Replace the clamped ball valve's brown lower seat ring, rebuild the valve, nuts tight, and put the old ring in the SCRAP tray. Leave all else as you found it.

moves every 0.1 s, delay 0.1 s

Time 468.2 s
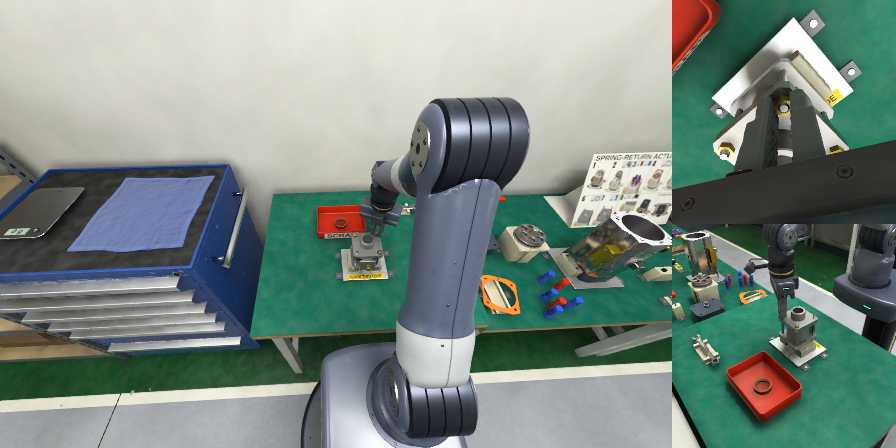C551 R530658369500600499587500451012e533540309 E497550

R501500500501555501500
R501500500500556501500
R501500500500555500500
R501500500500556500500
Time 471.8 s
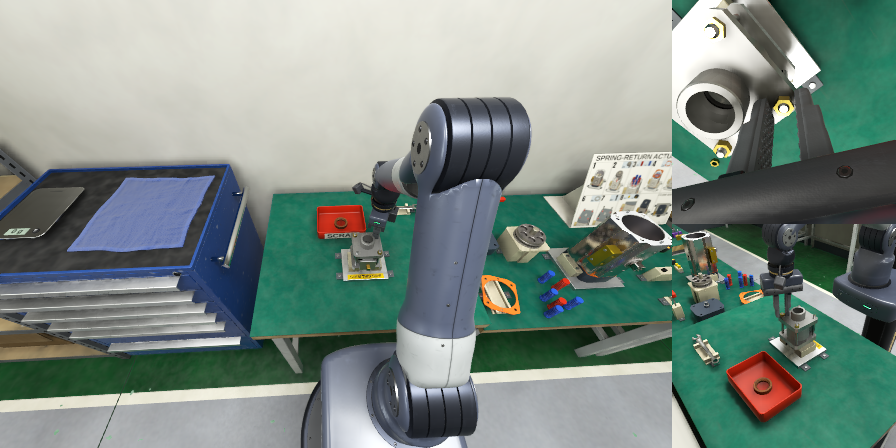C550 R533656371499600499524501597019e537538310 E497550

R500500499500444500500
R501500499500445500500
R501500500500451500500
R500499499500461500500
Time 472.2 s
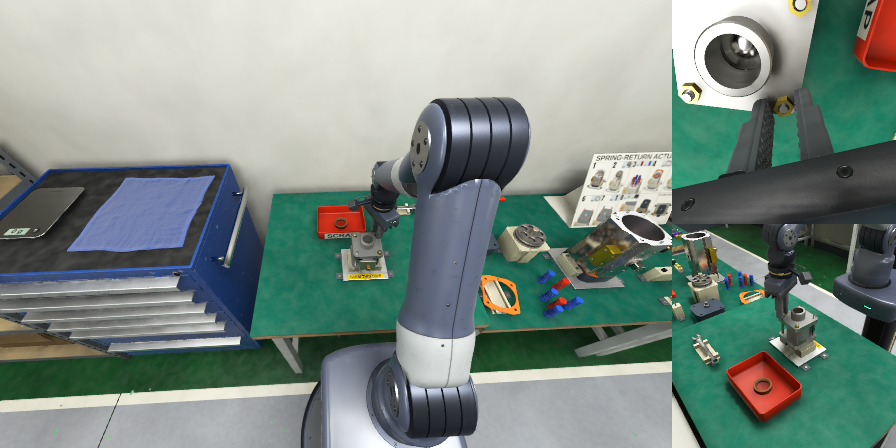C550 R533656371500600500445500583019e537538310 E497550

R500499499500477500500
hold
hold
R501499500500500500490
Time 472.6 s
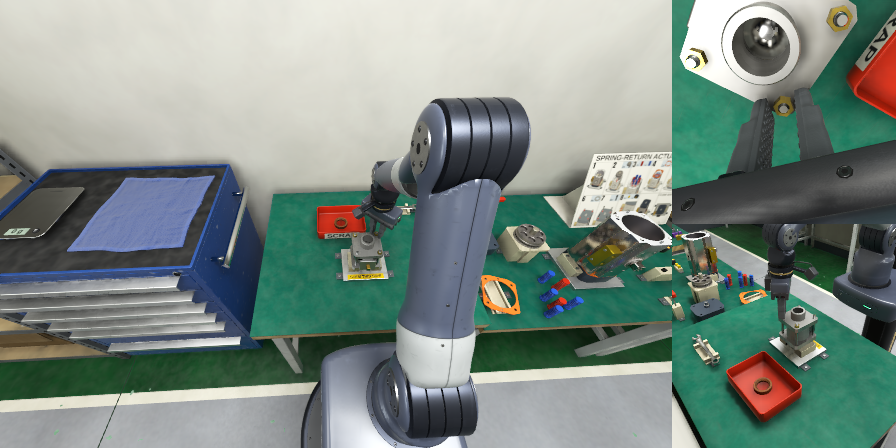C550 R533656371500600500423500564019e537538310 E497550

hold
R500500499
hold
hold
R500500499500500500497
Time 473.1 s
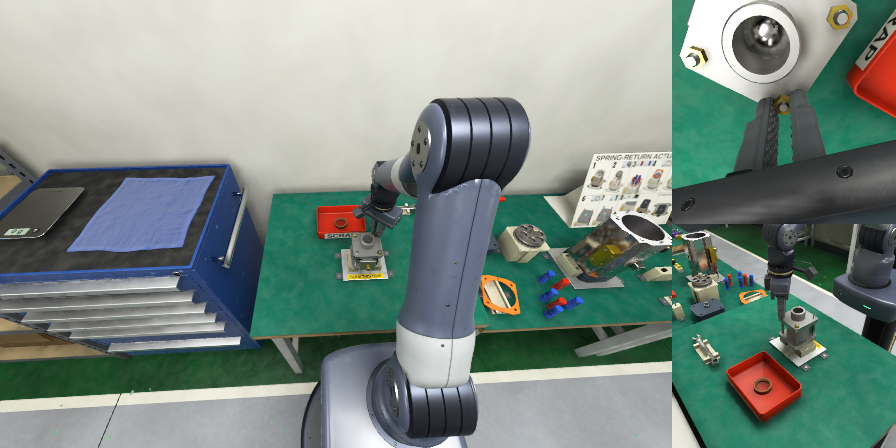C550 R533656371500600500423500564012e537538310 E497550

R500500499500500500497
R500500499500500500497
R500500499500501500497
R500500499500500501497
R500500499500500501497
R500500499500500500497
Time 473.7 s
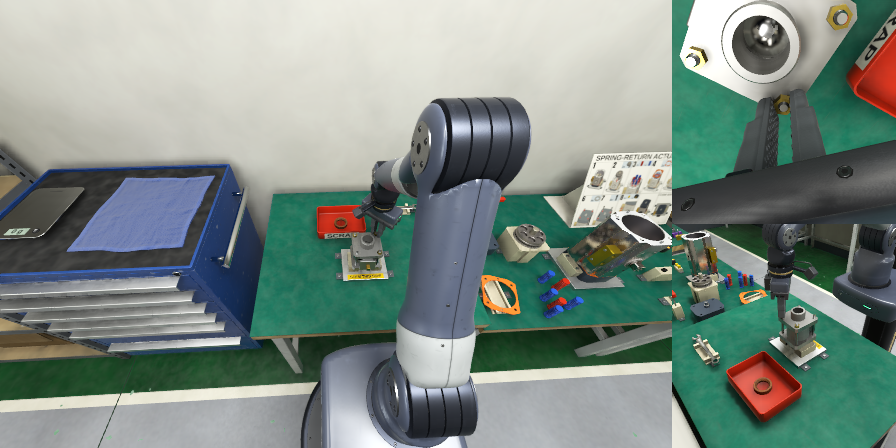C550 R533656371500600500423500564012e537538310 E497550

R500500499500500500497
R500500499500500500497
R500500499500504500497
R500500499500523500497
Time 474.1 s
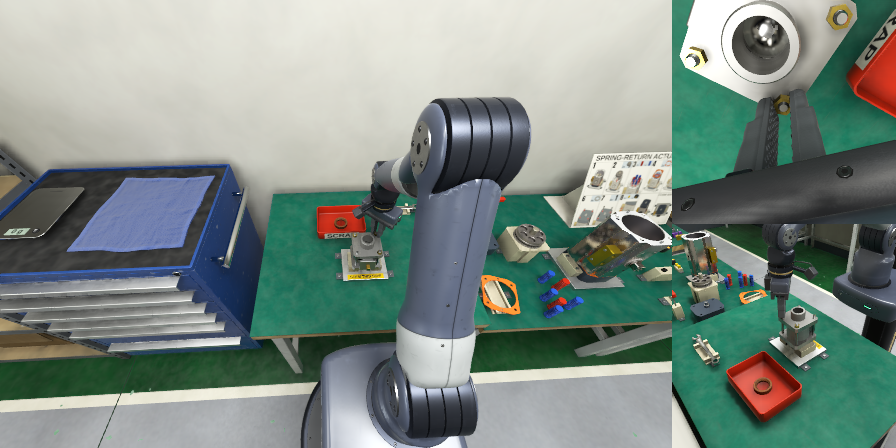C550 R533656371500600500424500565012e537538310 E497550

R500500499500544500497
R500500499500553501497
R500500499500555501497
R500500499500556500506
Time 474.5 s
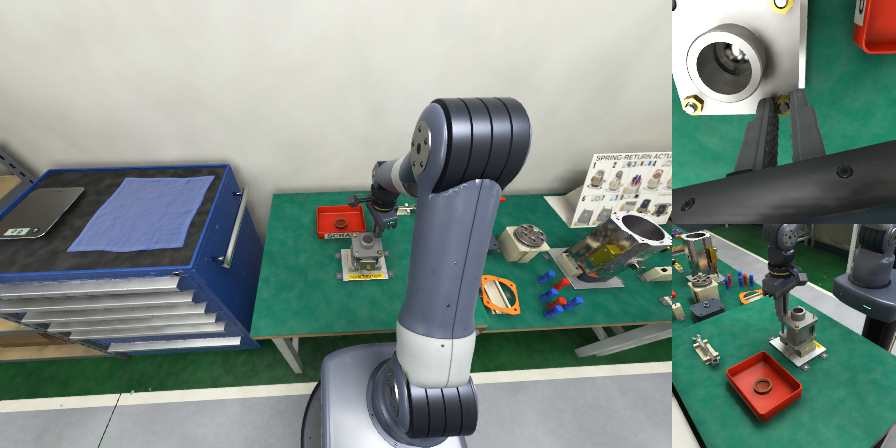C550 R533656371500600500478500598012e537538310 E497550

R500500500500556500500
R499500500500556500500
R500500500500556500500
R500500500501556501500
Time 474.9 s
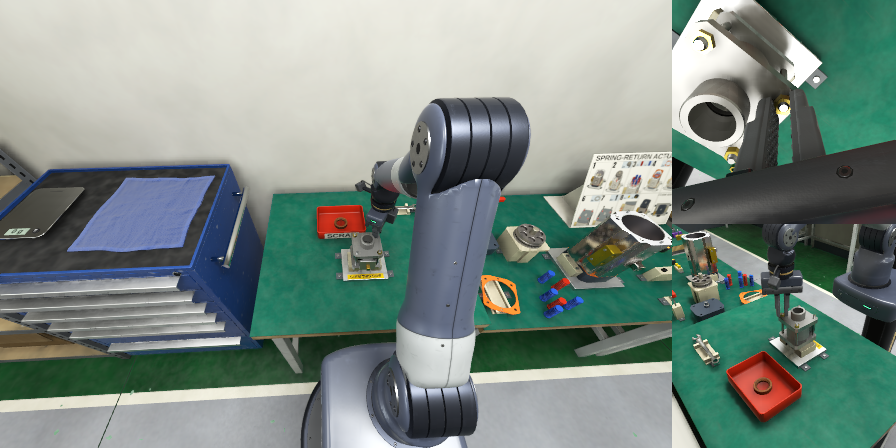C551 R530658369500600499558500581012e533540309 E497550

R500500500501555501500
R500500500500555500500
R500500501500555500500
R500500501501556500500
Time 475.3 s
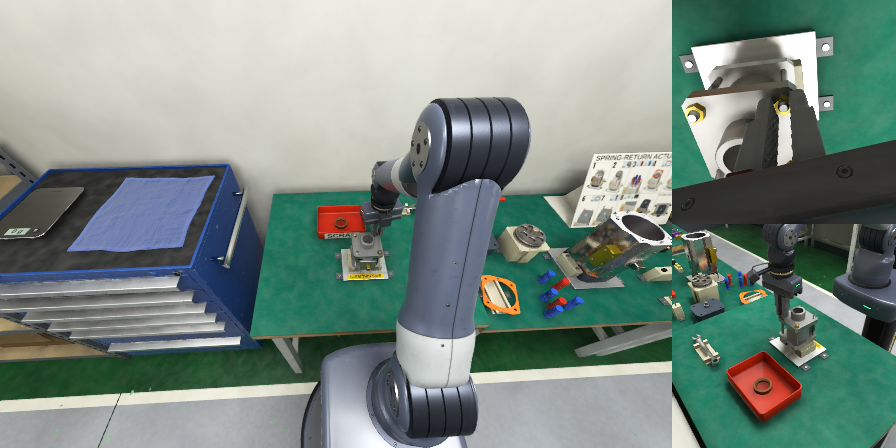C551 R530658369500600499599500511012e533540309 E497550

R500500501501556500500
R500500501501556500500
R501500501501556500500
R501500500501556501500
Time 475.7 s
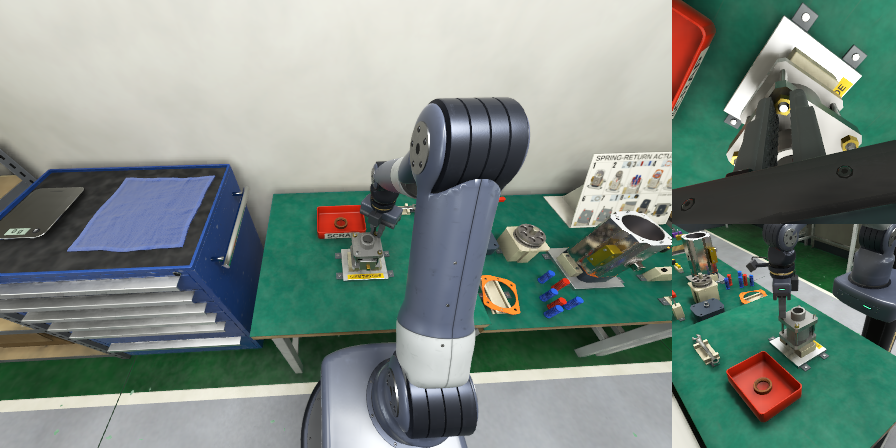C550 R530658369500600499575500434012e533540309 E497550

R501500500501555501500
R501500500500556500500
R501500500500556500500
R501500500500556500500
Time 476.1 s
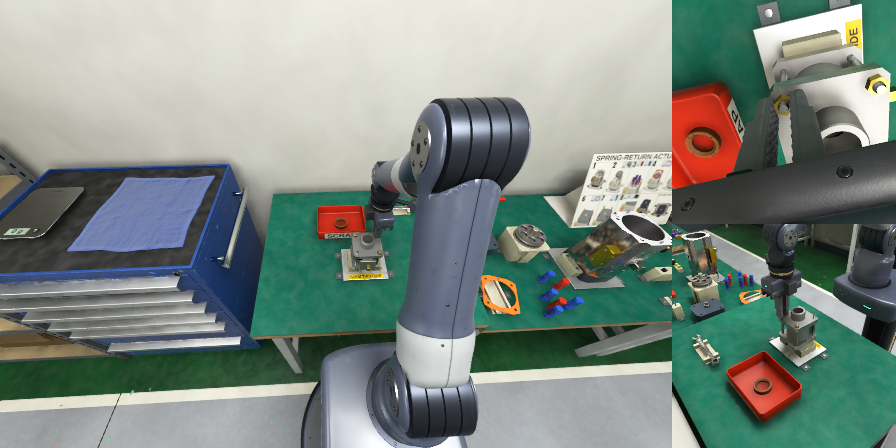C550 R533656371500600500502500400012e537538310 E497550

R501500500500555500500
R501500500500555500500
R501500499500554500500
R501500499500548500500
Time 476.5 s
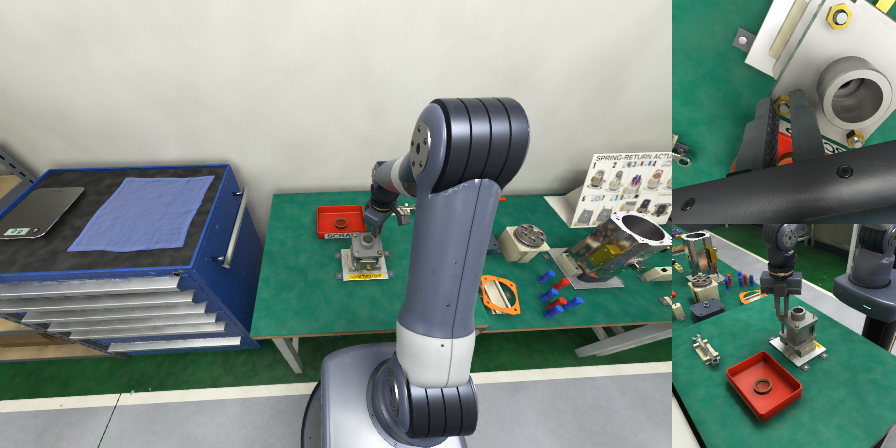C550 R533656371500600500428499431012e537538310 E497550

R501500499500540500510
R501500499500523500507
hold
R500499499500501500500
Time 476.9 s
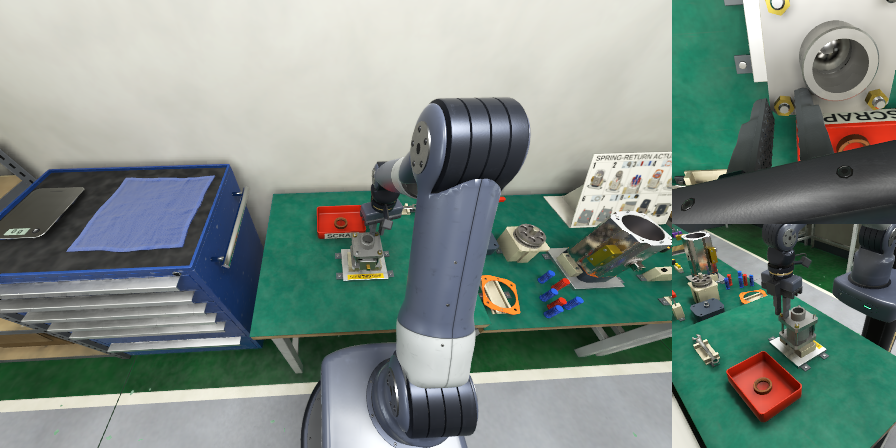C550 R533657371500600500404499472019e537538310 E497550

R500499499500496500500
R500499500500477500500
R500500500500456500500
R501500499500446500500
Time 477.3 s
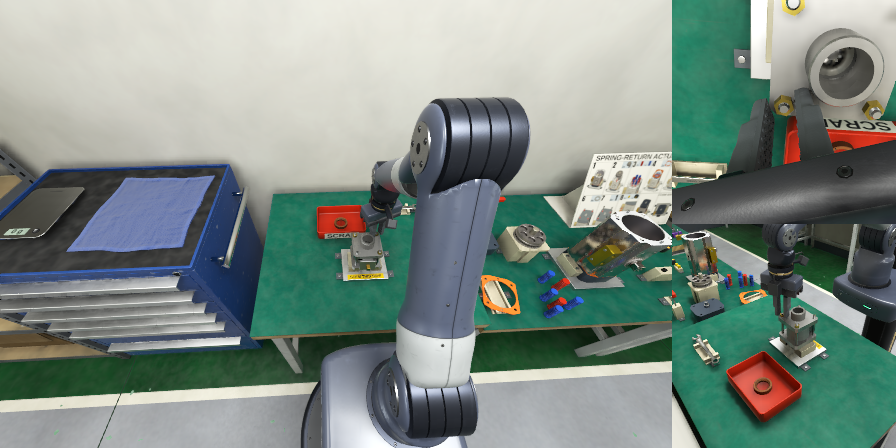C550 R533656371500600499413499450019e537538310 E497550

R501500499501445500500
R500499500501445500500
R500499499500444500500
R501499499500444500500
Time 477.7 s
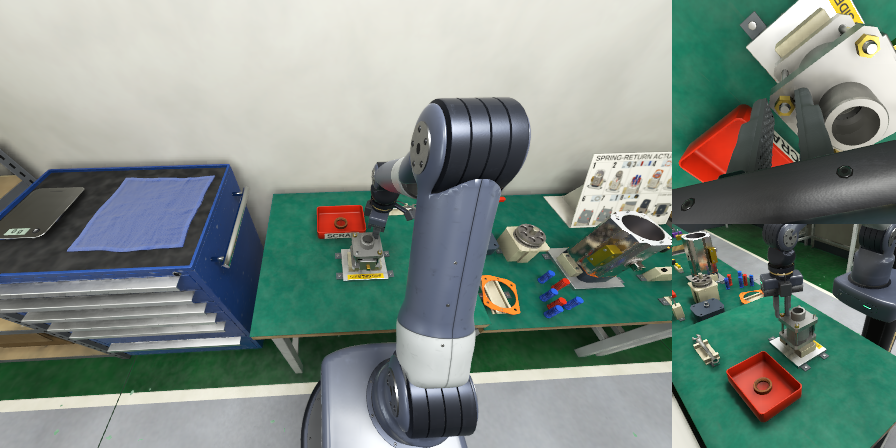C550 R533657371500600500478500402019e537538310 E497550

R501500499500445500500
R500500499500445500500
R500500499500444499500
R501499500500445499500
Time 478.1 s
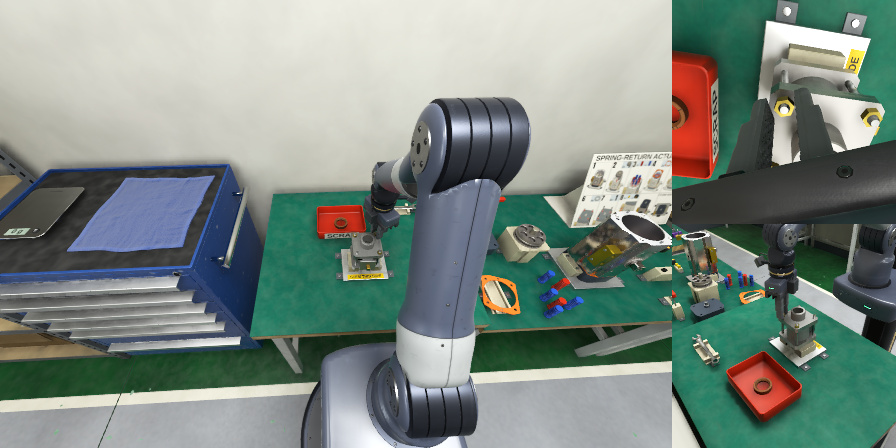C550 R533657371499600500558500418019e537538310 E497550

R500499500500445500500
R500499499500444500500
R501500499500444500500
R501500499500445500500
